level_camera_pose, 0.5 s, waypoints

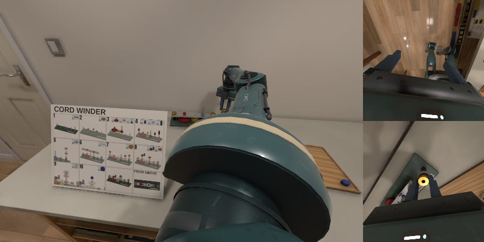R 248 393 701, -2 100 -1, 76 1 -65, 26. L -374 152 -242, 0 100 0, 41 0 91, 110. Base. Head -66 34. Camera 491, 0 56 83, 100 0 0
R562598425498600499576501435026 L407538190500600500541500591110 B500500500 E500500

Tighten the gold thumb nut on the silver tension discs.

R562598425498600500477499403016 L407538189
